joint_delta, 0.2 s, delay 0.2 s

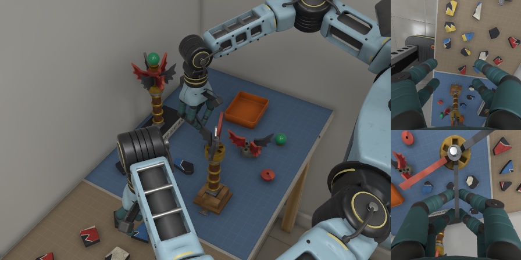R joints 105 18 -114 76 -71 76 159, 534 -72 280, 0 0 -100, 27 96 0, 1, tips 18 -7 130, 19 10 130, -19 6 130, -19 -5 130. L joints 111 78 -98 117 -80 99 48, 403 330 371, 0 0 -100, 99 15 0, 56, tips 18 36 131, 19 -36 131, -19 -36 131, -19 36 131. Torso joints 785. Base. Camera 75 723 1107, 37 -63 -68, -87 -50 0

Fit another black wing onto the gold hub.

R495497487501500484500499t500507497i500489495m500490495r500510495 L500500500500500499500501t500501500i500499500m500501500r500499500 B500500500
